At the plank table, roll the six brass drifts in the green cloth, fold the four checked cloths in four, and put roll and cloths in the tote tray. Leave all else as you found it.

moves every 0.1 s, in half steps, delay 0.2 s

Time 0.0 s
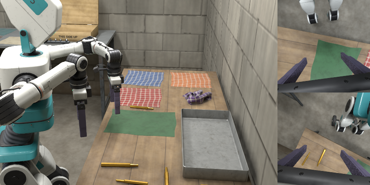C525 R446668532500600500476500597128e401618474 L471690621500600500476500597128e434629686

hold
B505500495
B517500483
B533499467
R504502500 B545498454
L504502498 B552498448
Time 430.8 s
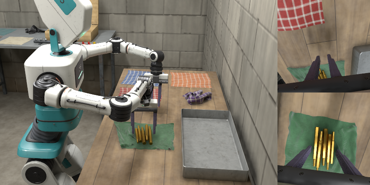C525 R507717603500600500400500502093e484647532 L523705654497597475600500491028e467638719

hold
hold
R502500500500500500493
R506500499
R506500499
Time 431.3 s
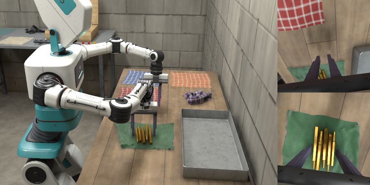C525 R507720603500600500400500502093e484649532 L523705654497597475600500491028e467638719

R506500499500500500492
R506500499
R506500499
hold
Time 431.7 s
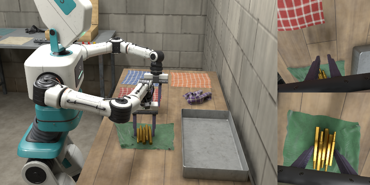C525 R508720603500600500400500502078e484649532 L523705654497597475600500491028e467638719

hold
hold
R504500500500500500493
R506500499
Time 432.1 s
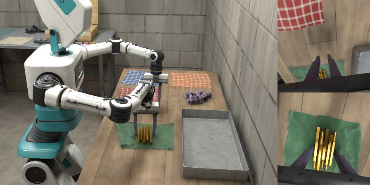C525 R509720603500600500400500502078e484649532 L523705654497597475600500491028e467638719

R506500501
R506500501500500498494
R506500499
R504500500
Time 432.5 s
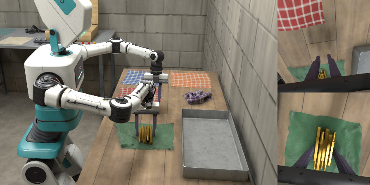C525 R510720603499600500400499502071e484649533 L523705654497597475600500491028e467638719

R504500500
hold
hold
R502500500500500500493
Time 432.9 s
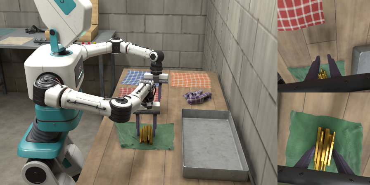C525 R510720603500600500400500502067e484649533 L523705654497597475600500491028e467638719

R504500502500502500500
hold
R504500502
hold
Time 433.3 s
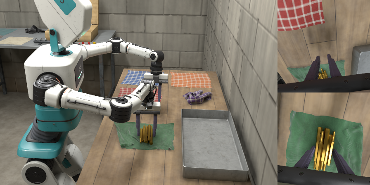C525 R511720603500600500400500503067e484649533 L523705654497597475600500491028e467638719

R502500500500502500500
hold
R502500500
hold
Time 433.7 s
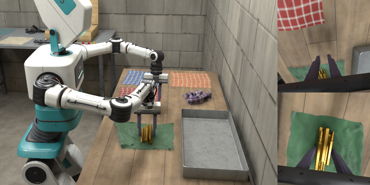C525 R511720603500600500400500504060e484649533 L523705654497597475600500491028e467638719

hold
hold
R502500500500500500512
hold
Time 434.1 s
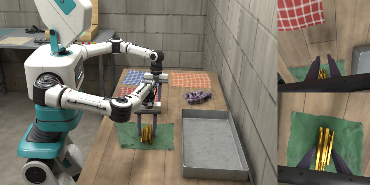C525 R511720603500600500400500504060e484649533 L523705654497597475600500491028e467638719

hold
hold
hold
hold
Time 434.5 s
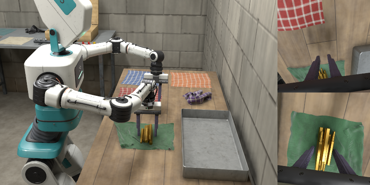C525 R512720603500600500400500504072e484649533 L523705654497597475600500491028e467638719

hold
hold
hold
R500498500
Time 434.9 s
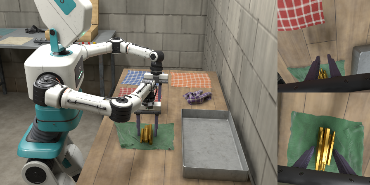C525 R512720603500600500400500504072e484649533 L523705654497597475600500491028e467638719

hold
hold
hold
hold
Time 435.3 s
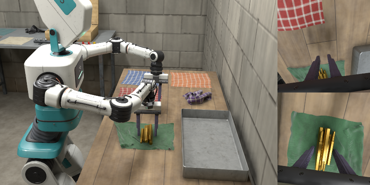C525 R512720603500600500400500504072e484649533 L523705654497597475600500491028e467638719

R500488500 L505500493
R500474500 L513502486502500500500
R500462498 L518504480506500499500
R502460496 L520504478508500499500
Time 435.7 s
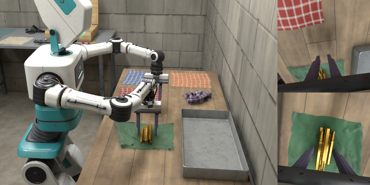C525 R512718603500600500400500504072e484648533 L524705653497597475600500491028e467639718

R514464484500502500500e501474490 L523504473508500499500e528488463
R527472471 L525506469510500499500
R534482460500502500500 L527506469510500499500
R537492455500504500500 L525506471510500499500
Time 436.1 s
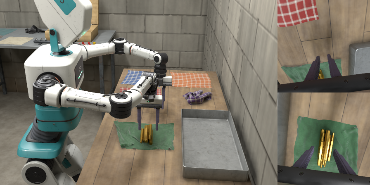C525 R514710601500600500400500505072e485644532 L529706647498598481600501491028e473637711

R539494453500504500500 L523506473508500497500
R541496453500504500500 L523506471508500497500
R541500455500504500500 L523508471510500499500
R539504457 L523510471510500499500
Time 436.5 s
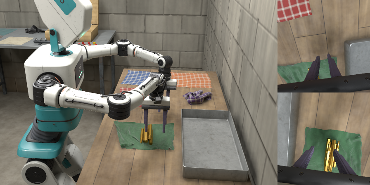C525 R522708591500600501400500507072e484642527 L534707641499599487600500491028e479637701

R538508461500502498500 L521510473508500499500
R534510466 L517512476508500499500
R529512470 L514510480508500499500
R525512475 L512508482508500497500
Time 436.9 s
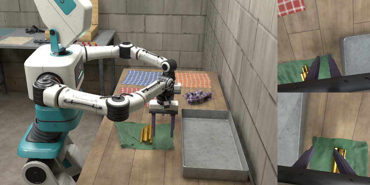C525 R530709582500600501400500509072e483642524 L539709635499600494600501491028e483637690

R524510479 L512508482506500497500
R518508484 L510506485504500500500
R511504491 L505504491
hold
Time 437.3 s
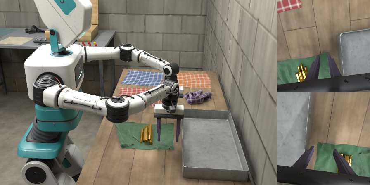C525 R536711576500600501400500509072e482643523 L541711631500600499600500491028e485637681

hold
hold
R500500500498500500462 L502500502500500500507
hold
